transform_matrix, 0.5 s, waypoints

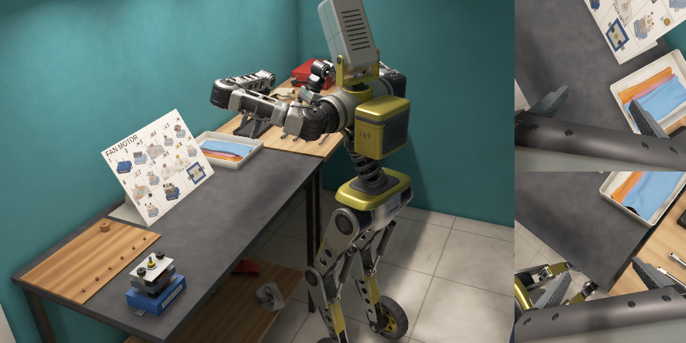R 337 -24 191, 15 39 -91, 94 -35 0, 110. L 416 192 191, 15 39 -91, 94 -35 0, 110. Base. Camera -991 1304 970, 68 -56 -47, -66 -75 -7
right matrix: 0.320 0.935 0.150 0.337 0.851 -0.353 0.388 -0.024 0.416 0.004 -0.909 0.191; gripper: 0.110
left matrix: 0.316 0.937 0.146 0.416 0.851 -0.348 0.393 0.192 0.419 0.000 -0.908 0.191; gripper: 0.110
base: 0.000 0.000 0.000

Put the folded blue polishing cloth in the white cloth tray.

done
